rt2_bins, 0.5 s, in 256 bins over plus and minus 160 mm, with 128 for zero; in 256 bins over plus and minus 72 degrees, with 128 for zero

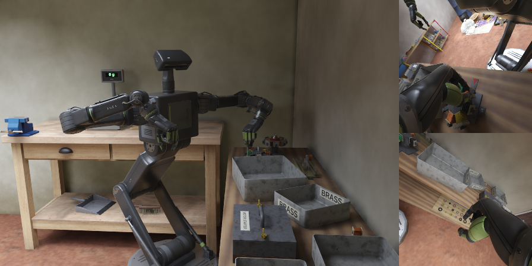R 337 -311 215, -1 0 -100, 87 50 -1, 13, tips 15 27 124, 15 67 126, 7 43 74, -10 40 66, -21 39 60. L 322 280 108, 1 -1 -100, 16 99 -1, 0, tips 15 -35 124, 17 -53 123, 7 -43 74, -10 -40 66, -22 -39 60. Base. Camera 1338 -1224 562, -66 72 -21, 74 67 -2

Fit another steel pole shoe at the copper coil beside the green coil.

0 128 128 128 128 128 128 220 128 128 128 128 128 128 128 128 128 128 128 128 128 128 128 129 128 128 128 128 128 242 128 128 128 127 123 129 128 128 128 128 128 128 128 128 128 128 128 128
